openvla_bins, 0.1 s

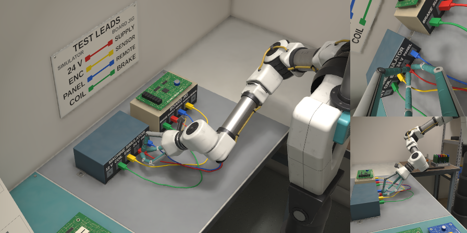R -102 112 1917, -60 19 77, 53 82 21, 5, tips 0 -1 197, 12 7 199, -11 6 199. Base. Camera 1407, 1 -75 -66

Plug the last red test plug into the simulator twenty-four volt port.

127 128 129 128 128 128 27 128 128 128 128 128 128 128 128 128 128 128 128
